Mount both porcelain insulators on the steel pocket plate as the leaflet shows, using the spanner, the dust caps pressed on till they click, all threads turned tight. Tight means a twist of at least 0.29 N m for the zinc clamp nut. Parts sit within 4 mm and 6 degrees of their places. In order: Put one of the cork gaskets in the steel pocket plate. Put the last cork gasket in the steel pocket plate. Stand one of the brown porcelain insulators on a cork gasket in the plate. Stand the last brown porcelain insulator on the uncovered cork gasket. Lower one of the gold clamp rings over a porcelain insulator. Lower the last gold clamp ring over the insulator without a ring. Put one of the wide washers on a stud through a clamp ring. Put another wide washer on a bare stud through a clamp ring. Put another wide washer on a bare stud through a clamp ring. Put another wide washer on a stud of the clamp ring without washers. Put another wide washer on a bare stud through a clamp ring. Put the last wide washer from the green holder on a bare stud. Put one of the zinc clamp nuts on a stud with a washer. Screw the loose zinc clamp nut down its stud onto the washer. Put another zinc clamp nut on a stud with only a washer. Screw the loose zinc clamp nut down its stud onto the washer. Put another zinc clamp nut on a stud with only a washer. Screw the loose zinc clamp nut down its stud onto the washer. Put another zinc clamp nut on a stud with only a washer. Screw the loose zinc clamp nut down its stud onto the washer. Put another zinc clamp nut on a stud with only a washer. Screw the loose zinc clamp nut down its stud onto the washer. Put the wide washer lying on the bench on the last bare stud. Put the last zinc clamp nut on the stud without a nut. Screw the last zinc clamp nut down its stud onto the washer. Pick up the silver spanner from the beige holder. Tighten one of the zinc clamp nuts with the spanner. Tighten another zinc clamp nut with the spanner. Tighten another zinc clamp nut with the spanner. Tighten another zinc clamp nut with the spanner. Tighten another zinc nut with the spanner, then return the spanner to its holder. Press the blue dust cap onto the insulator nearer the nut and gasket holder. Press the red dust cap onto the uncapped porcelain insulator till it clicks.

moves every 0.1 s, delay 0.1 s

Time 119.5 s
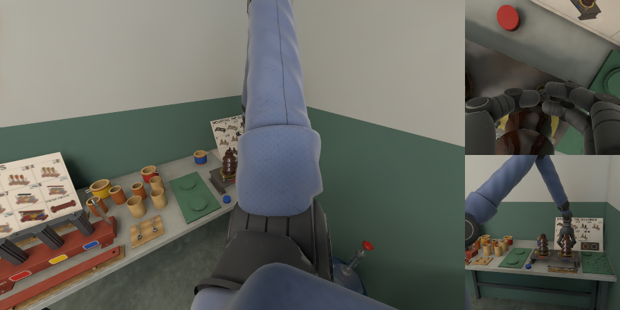C533 R525642466500600500562500578004t500484658i515512660m485510660e525469387 E432532

R503499499
R503499500
R502500500t500503498
R501500500
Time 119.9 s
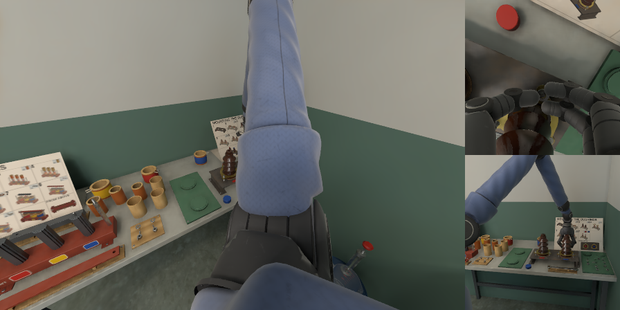C533 R525643466500600500562500578004t500484659i515512660m485509660e525470388 E432532

R500499500t500504498
Rm500499499
R500499499
R501499498
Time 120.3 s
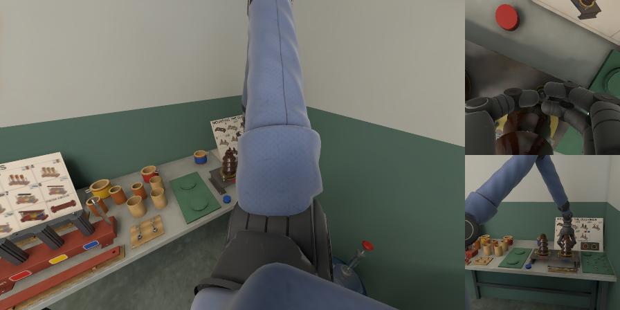C533 R525643466500600500562500578004t500484659i515512660m485509660e525470388 E432532

hold
hold
Rt500503499i500498499
Rt500501500i500499500m500499500
Rt500499500i500501500m500501500
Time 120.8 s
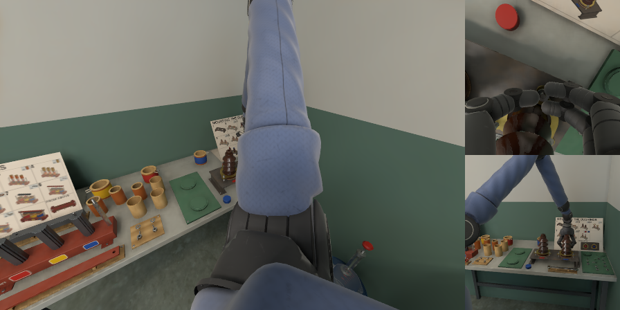C533 R525643466500600500562500578004t500484659i515512660m485510660e525470388 E432532

Rt500497500i500503500m500503500
Rt500496500i500504500m500504500
Rt500495500i500505500m500506500
Rt500494500i500508500m500511500
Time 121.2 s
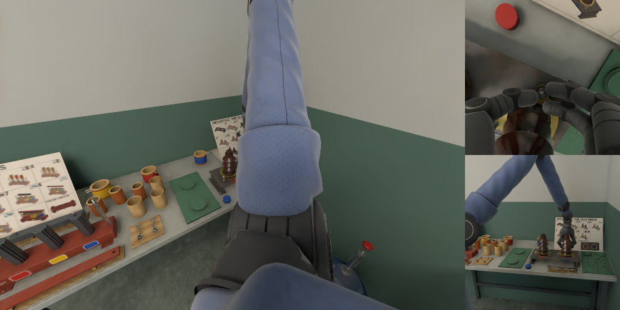C533 R525643466500600500562500578012t500480659i515516660m485513660e525470388 E432532

Rt500496499i500507500m500509500
hold
hold
hold
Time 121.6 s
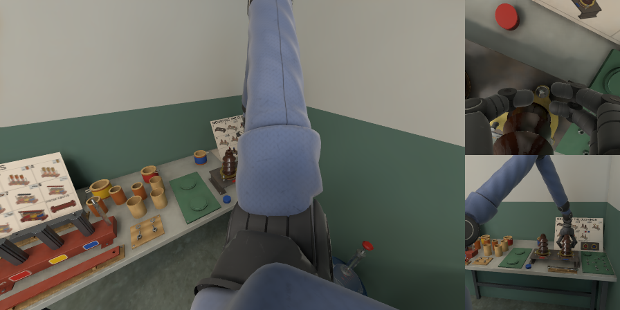C533 R525643466500600500562500578024t500476658i515522660m485522660e525470388 E432532

hold
R500497499
R500493499
R502490501500504500500
R508489505500517500500
R515491509500532500500
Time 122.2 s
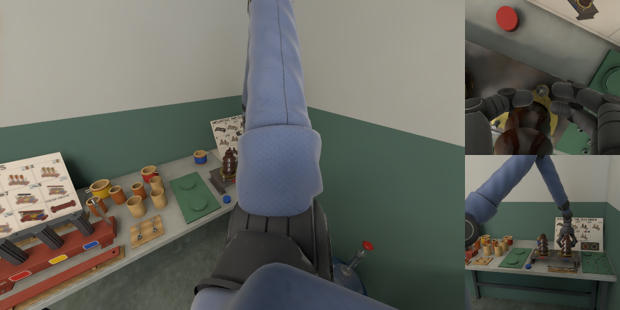C533 R526641467500600500567500574024t500476658i515522660m485522660e528469387 E432532

R520494512500541500500
R522497513500545500500
R523498509500548500500
R523498506501548500500
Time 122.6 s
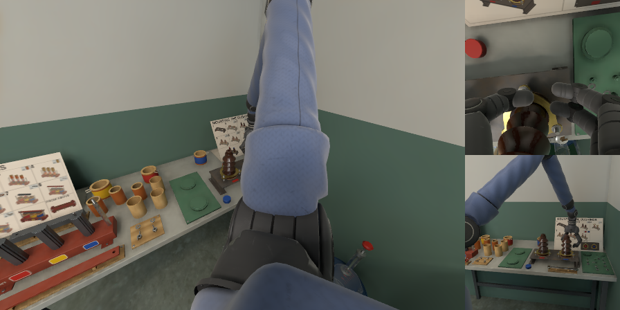C533 R535639473500600499600500509024t500476658i515522660m485522660e544473387 E432532

R524498504501547500500
R523498503500547500500
R524498502500548499500
R525499502500547499500
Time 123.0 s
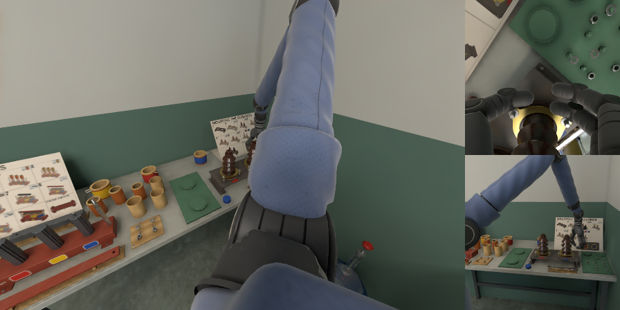C533 R545639475499600500580500440024t500476658i515522660m485522660e560478386 E432532

R525500502500547500500
R526501502500548500500
R525502503500547500500
R525503504499548500500
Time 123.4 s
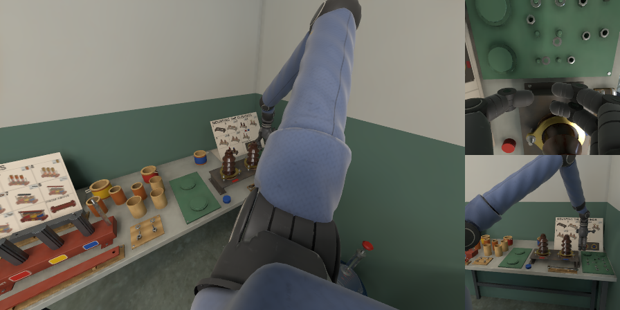C533 R556640477499600500519501402024t500476658i515522660m485522660e575485384 E432532

R524504505499547500500
R523506505500548500500
R523506506500548500500
R523507506500547500500
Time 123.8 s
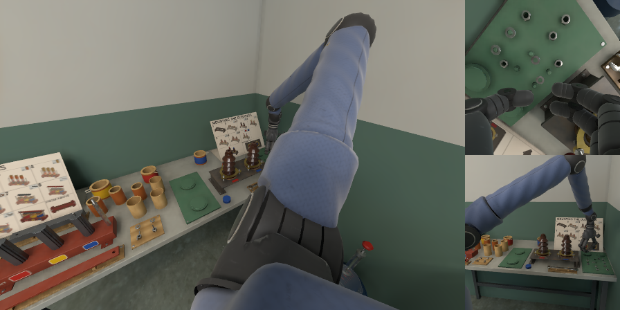C533 R567643480498600500447500415024t500476658i515522660m485522660e587494384 E432532

R522508506500547500500
R522508507501547500500
R522508507501547499500
R523507506500548499500
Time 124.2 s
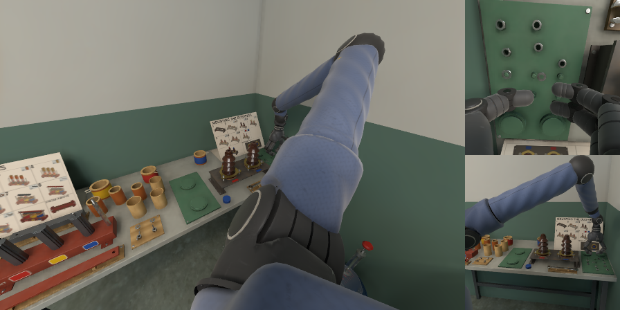C533 R575647483499600502407500464024t500476658i515522660m485522660e596505383 E432532

R522507507500547500500
R522508507501547500500
R522508507501547499500
R520507506500544499500
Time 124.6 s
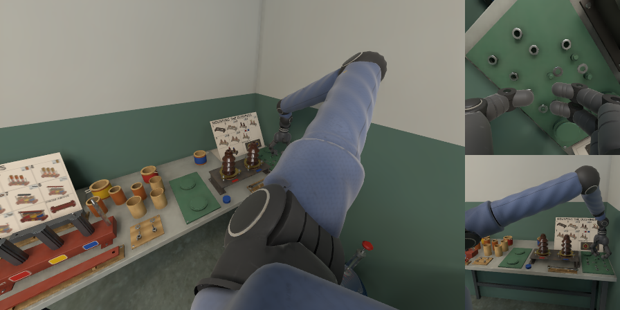C533 R585651486501600503407500536024t500476658i515522660m485522660e602515384 E432532

R514505504500533499500
R509502502500521499500
R505500500500510499500
hold
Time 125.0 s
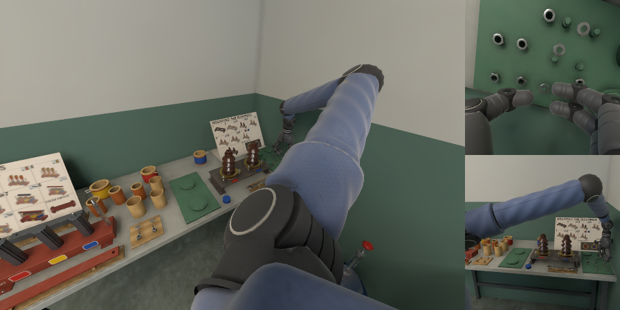C533 R591654488503600501432501573024t500476658i515522660m485522660e603521384 E432532

R499499499500500500500
hold
hold
R499502501501502500500
R498506501501504500500
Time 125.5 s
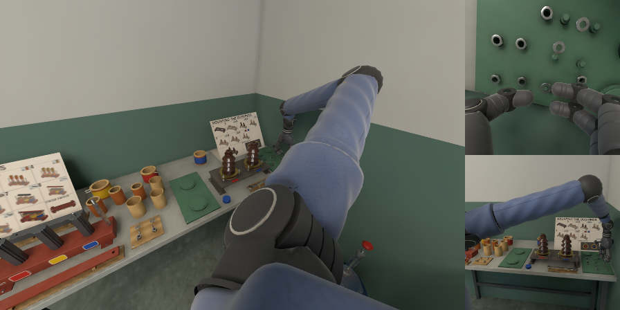C533 R591654488503600502432501574024t500476658i515522660m485522660e603521385 E432532

R497510501500505500500
R497512501500506500500
R498510501
R500504500
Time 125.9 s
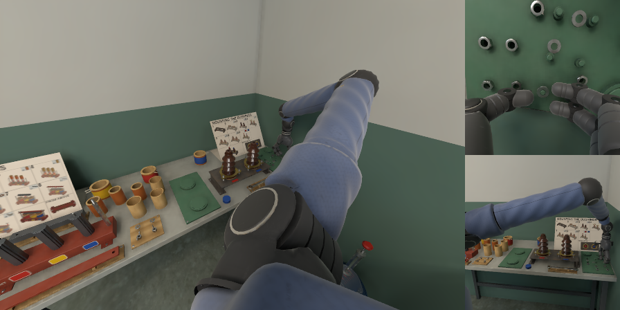C533 R590660489503600502438500579024t500476658i515522660m485522660e602525387 E432532

R500500498
hold
hold
hold
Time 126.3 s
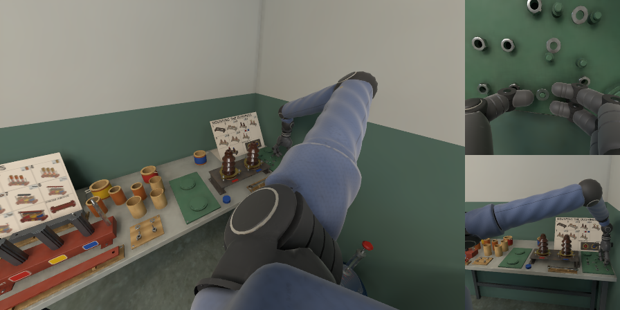C533 R590660489503600502438500579024t500476658i515522660m485522660e602525387 E432532

Rt500506500i500495500m500495500
hold
Ri500495500m500495500
Rt500503500i500495500m500495500
Rt500502500i500495500m500495500
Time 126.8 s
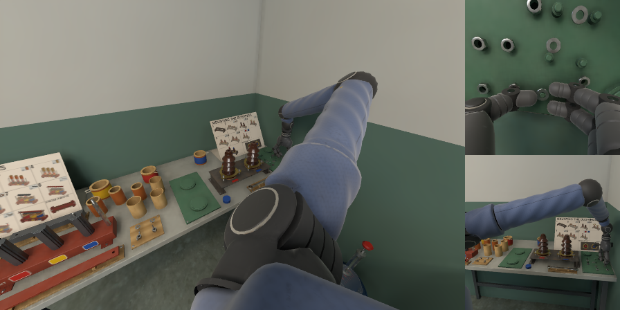C533 R590660489503600502438500579014t500481658i515517660m485517660e602525387 E432532

Rt500503500i500495500m500495500
Rt500499500i500495500m500495500
Ri500495500m500495500
Ri500499500m500495500
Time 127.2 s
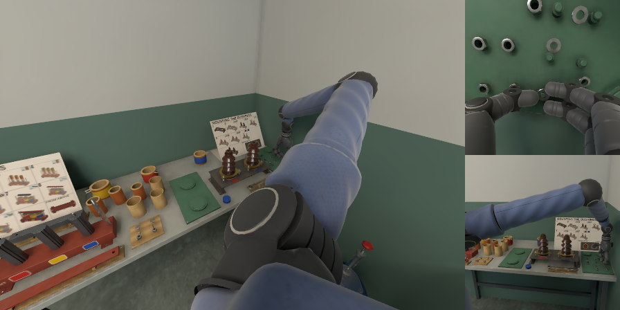C533 R590660489503600502438500579007t500482659i515512660m485512660e602525387 E432532

Rt500502499i500500499m500500499
Rt500505498i500499499m500500499
Rt500504499m500501499
hold
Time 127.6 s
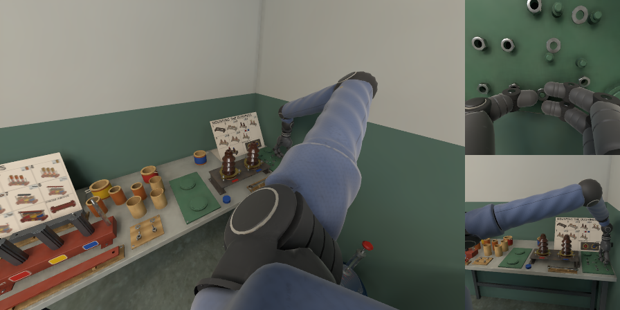C533 R590660489503600502438500579007t500482659i515512660m485510660e602525387 E432532

Rm500499500
hold
hold
R499495499
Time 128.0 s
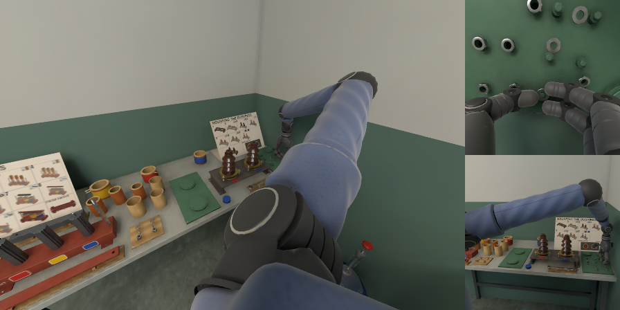C533 R590660489503600502438500579006t500482659i515512661m485510660e602525387 E432532

R499489499
R495478496500499500500
R488467491500497500500
R479457485500494501500
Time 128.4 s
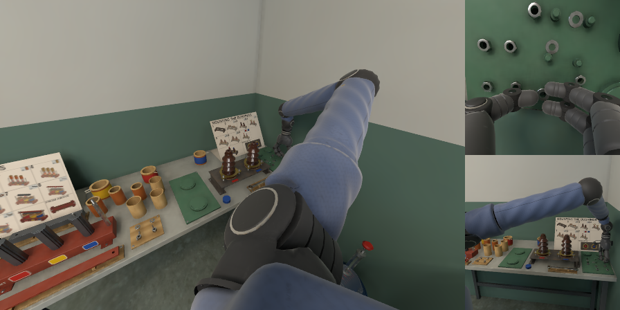C533 R588654488503600502437500578006t500482659i515512661m485510660e604520383 E432532

R472453479499491501500t500503498i500496498m500499499
R469451478499490501500
R468452479499490501500t500504498i500495498m500498499
R468451479498491501500
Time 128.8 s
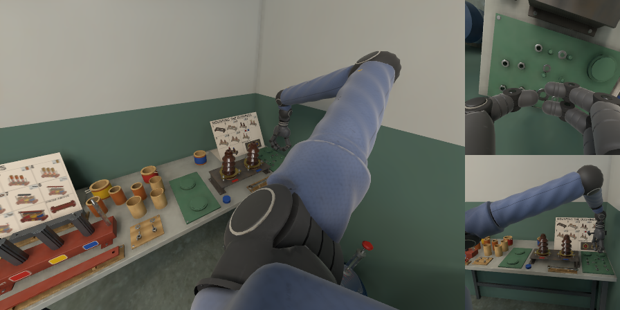C533 R575630479502600503426499567006t500483659i515512661m485510660e606507376 E432532

R468452478498491501500
R466452477498490501500
R466455475498490501500
R461465471498490501500
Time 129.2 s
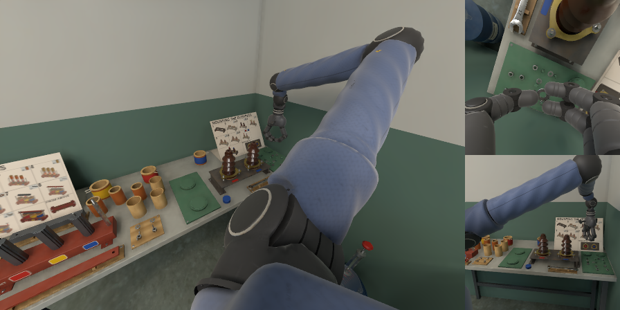C533 R561610469501600502417500556006t500483659i515512661m485510660e606496369 E432532

R455476468498490501500
R452488465498490501500
R450496463498490501500
R450501462499490501500
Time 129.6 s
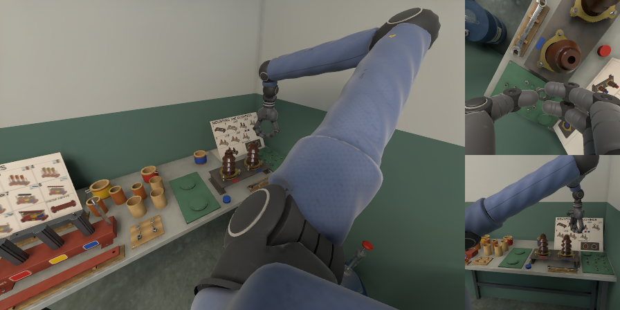C533 R540603454501600501409500542006t500483659i515512661m485510660e605492367 E432532

R452506464499490501500
R461522470499489501500
R471540478499488501500
R485553488499489501500
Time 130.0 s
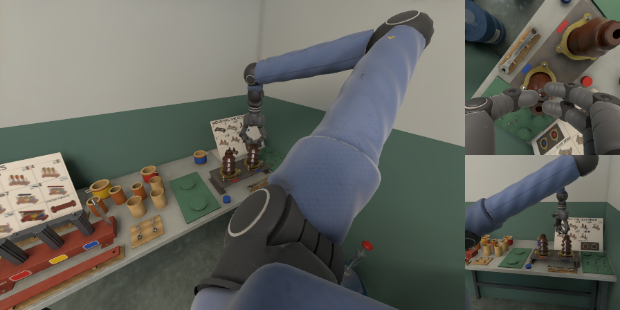C532 R525610442501600501404500528006t500483659i515512661m485510660e604496372 E432532

R495554496499491501500
R499542498500493501500
R500526498500495501500
R501511497
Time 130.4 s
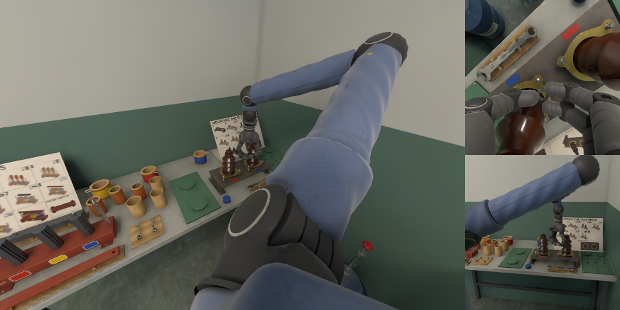C533 R522632440500600499401500515006t500483659i515512661m485510660e602503377 E432532

R501502498501500500500
Re500506503
hold
hold
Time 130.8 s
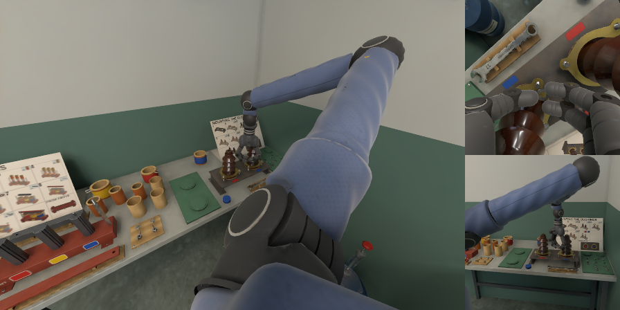C533 R522633440500600500401500515006t500483659i515512661m485510660e603504378 E432532

hold
R501500499
R502502499
R502504498
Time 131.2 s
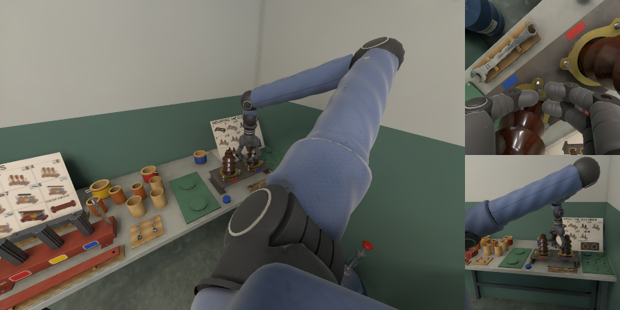C533 R523634440500600500401500515006t500483659i515512661m485510660e603504378 E432532

R502504498i500495496m500499500
R502503499
R502503499
R502504498
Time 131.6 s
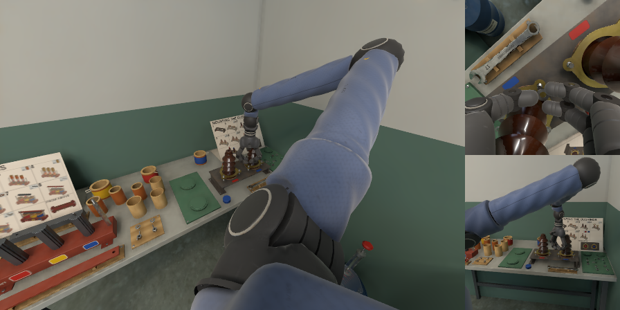C533 R523636440500600500401500515006t500482659i515512660m485510660e603505378 E432532

R502504498
R502503498
R502503499
R501504499
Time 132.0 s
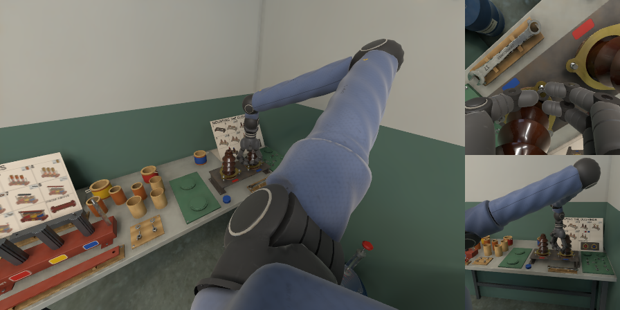C533 R524639440500600500401500515006t500482659i515512660m485510660e603505378 E432532

R500504499
R500504499
R501504498
R501504498
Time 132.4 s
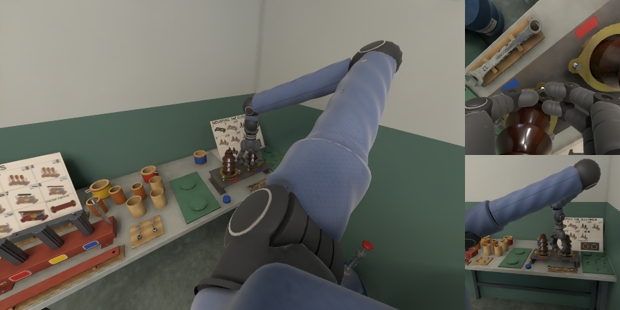C533 R525641440500600500401500515006t500482659i515512660m485510660e603506379 E432532

R500504499
R500505499
R500503499
hold
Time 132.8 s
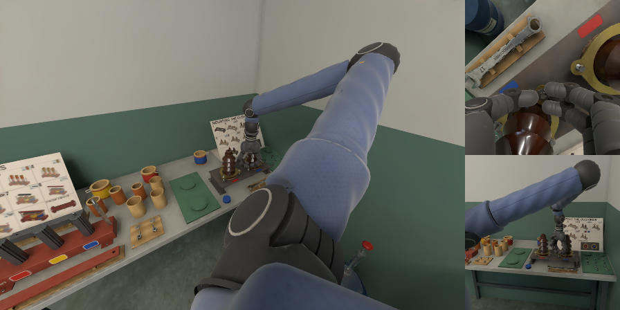C533 R525644440500600500401500515006t500482659i515512660m485510661e603507379 E432532

R500499499
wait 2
Rt500503499i500497499
Rt500501500i500499500m500499500
Rt500499500i500501500m500501500
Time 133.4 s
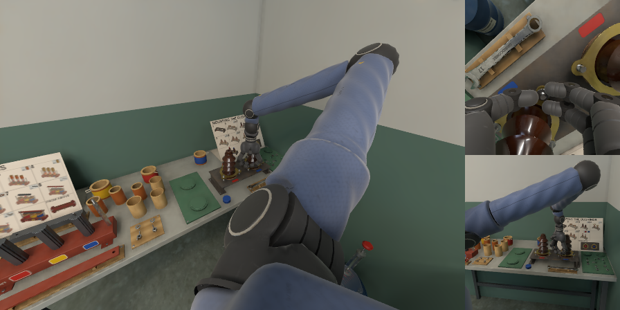C533 R525644440500600500401500515006t500482659i515512660m485510661e603507379 E432532

Rt500497500i500503500m500503500
Rt500495500i500504500m500505500
Rt500492500i500509500m500512500
Rt500496500i500508500
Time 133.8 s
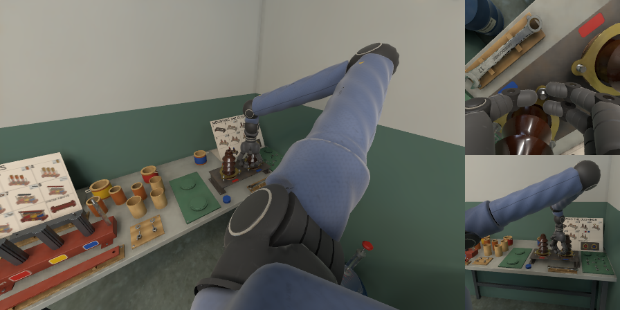C533 R525644440500600500401500515013t500479659i515515660m485514661e603507379 E432532

hold
hold
hold
hold
hold
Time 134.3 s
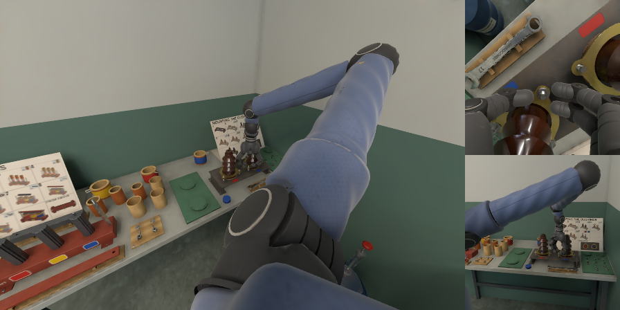C533 R525644440500600500401500515024t500476659i515522660m485523661e603507379 E432532

R500497499
R500493498
R501483496500501500500t500500499
R502466493500504500500
R503451489500508500500
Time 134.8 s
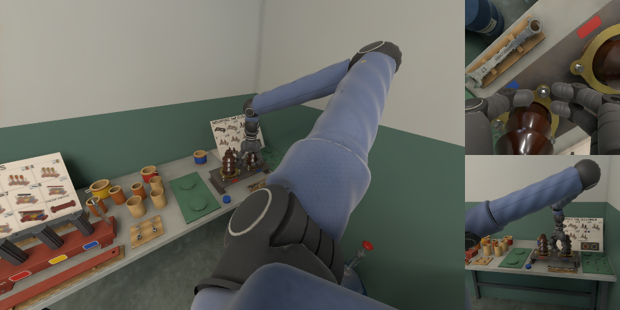C533 R525636438500600500402500518024t500476659i515522660m485523661e604504376 E432532

R506441485500511500500
R508438486499513500500e511481476
R513439494499514500500
R520450510499515500500
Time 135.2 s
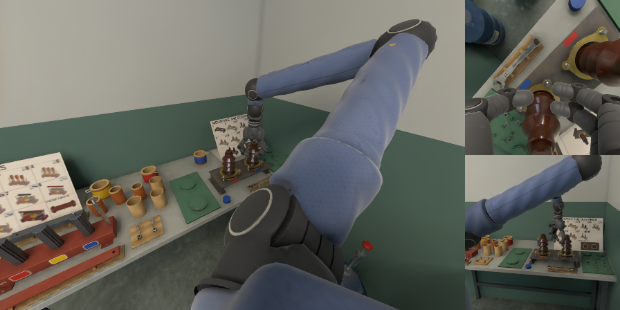C533 R529610434500600501407500536024t500476658i515522660m485523661e610494364 E432532

R528471531499515500500
R534488547499514500500
R536497554499513500500
R536502553500513500500
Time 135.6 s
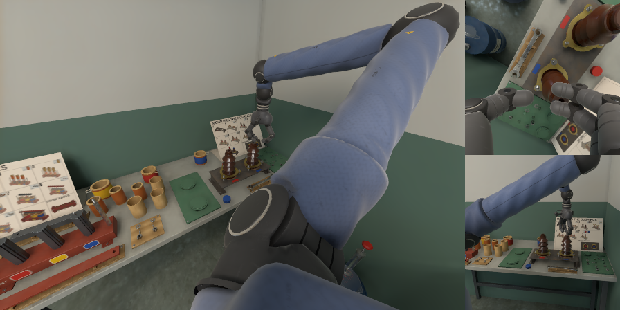C533 R541602449499600500415500553024t500476658i515522660m485523661e607492365 E432532

R537509550501513499500
R536520545502513499500e484511524
R533533539502513499500e484511523
R533543533502513498500e488520524
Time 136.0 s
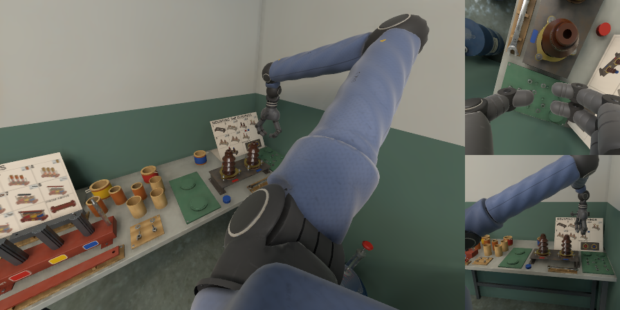C533 R559612473499600499430500571024t500476658i515522660m485523661e601495374 E432532

R532547530503513498500
R531549530503513498500
R531548529502513498500
R530548529502512498500
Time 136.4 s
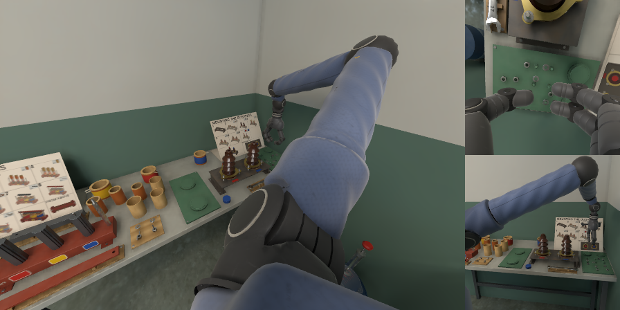C533 R570630484501600500443501582024t500476658i515522660m485523661e598508383 E432532

R530548529503512499500
R527543525502511499500
R520532518502508498500
R512519511502505498500
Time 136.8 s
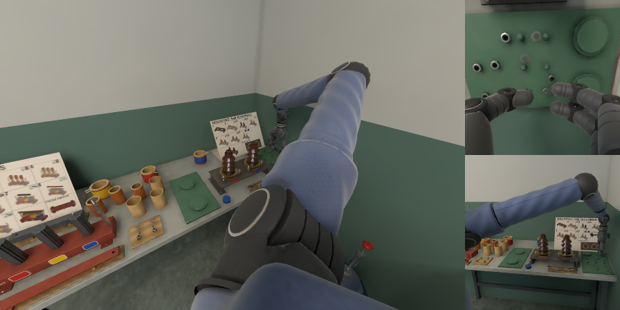C533 R582650496502600500458500591025t500476658i515522660m485523661e594522392 E432532

R505506504
hold
hold
hold
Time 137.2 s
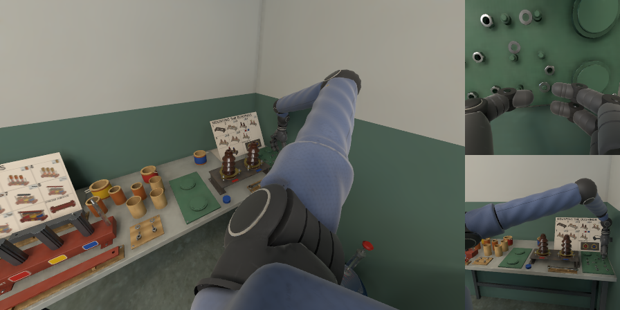C533 R584654499503600502461500592025t500476658i515522660m485523661e594524393 E432532

hold
hold
R500499499
hold
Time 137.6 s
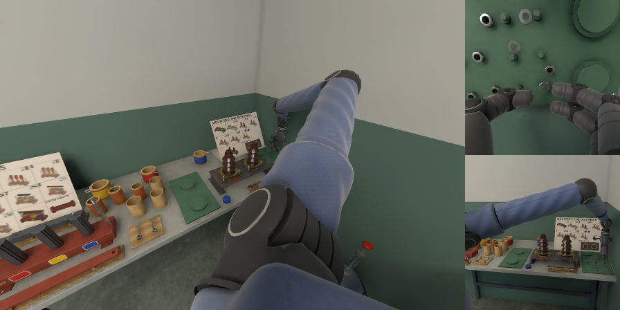C533 R584654499503600502461499592025t500476658i515522660m485523661e594524393 E432532

R499499499
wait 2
R500501499
R499505499
R498509500
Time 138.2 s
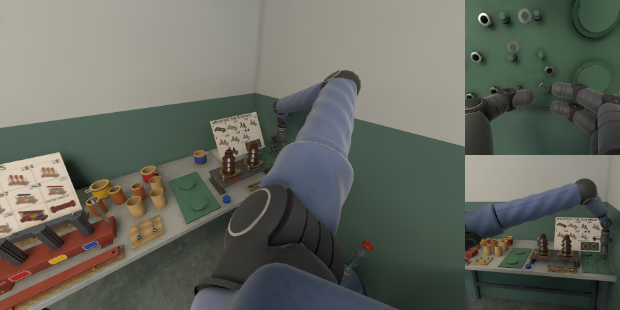C533 R584656499503600502461500592025t500476658i515522660m485523661e593525393 E432532

R499511501
R499509500
R500505499
hold
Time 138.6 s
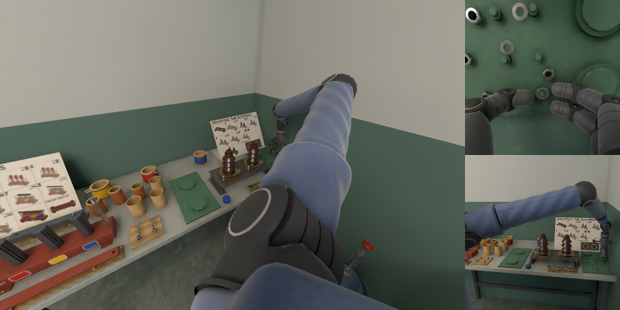C533 R584660499503600502461500592025t500476658i515522660m485523661e592527394 E432532

R500498498
hold
hold
hold
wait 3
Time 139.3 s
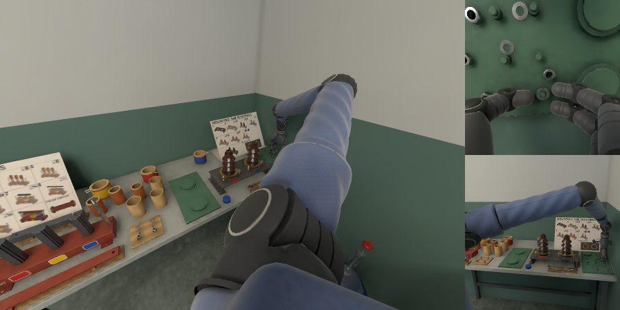C533 R584660499503600502461499592025t500476658i515522660m485523661e593527394 E432532

hold
Rt500505500i500495499m500494499
Ri500495499
Ri500495500
Rt500503500i500495500m500495500
Rt500503500i500496500m500495500
